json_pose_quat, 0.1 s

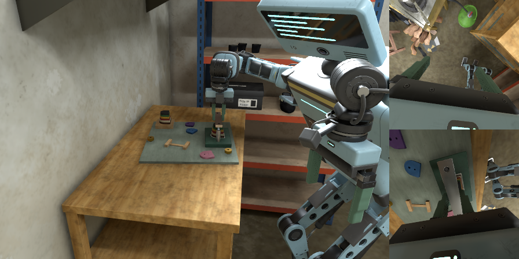R 400 -318 113, 1 0 -100, -96 27 -1, 27. L 429 417 244, 0 0 -100, 0 -100 0, 110. Base. Camera 786 801 575, -23 -89 -40, -97 25 0
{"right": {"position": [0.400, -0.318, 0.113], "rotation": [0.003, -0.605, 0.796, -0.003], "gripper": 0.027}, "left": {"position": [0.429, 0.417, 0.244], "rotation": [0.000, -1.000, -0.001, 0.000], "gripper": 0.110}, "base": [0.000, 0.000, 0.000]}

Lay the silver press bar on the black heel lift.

{"right": {"position": [0.400, -0.318, 0.112], "gripper": 0.018}, "left": {"position": [0.429, 0.418, 0.244]}}
